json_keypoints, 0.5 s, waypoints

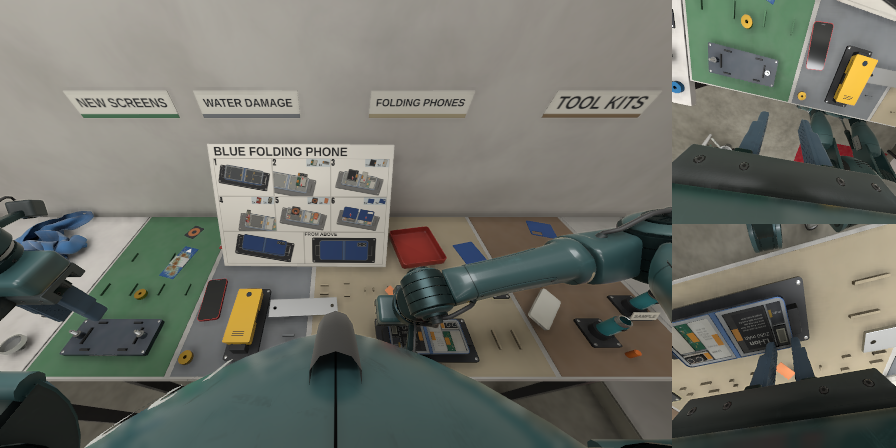R 303 -133 846, 18 0 -98, 0 100 0, 21. L 248 384 1030, 0 -1 -100, 1 -100 1, 43. Base. Head 0 46. Camera 110 0 1360, 69 0 -72, 0 -100 0
{"right": {"points": [281.9, -133.2, 964.1, 303.0, -153.5, 845.9, 303.0, -112.7, 846.0]}, "left": {"points": [247.9, 385.4, 1149.7, 247.9, 353.2, 1030.0, 247.4, 415.8, 1029.5]}, "base": [0.0, 0.0, 0.000], "head": [-0.001, 0.803]}

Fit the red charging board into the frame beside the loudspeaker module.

{"right": {"points": [280.8, -132.8, 980.8, 301.6, -153.3, 862.7, 302.2, -112.4, 862.8]}, "left": {"points": [246.9, 385.3, 1149.7, 248.0, 353.3, 1029.9, 247.3, 415.9, 1029.5]}, "base": [0.1, 0.3, 0.000], "head": [0.015, 0.789]}
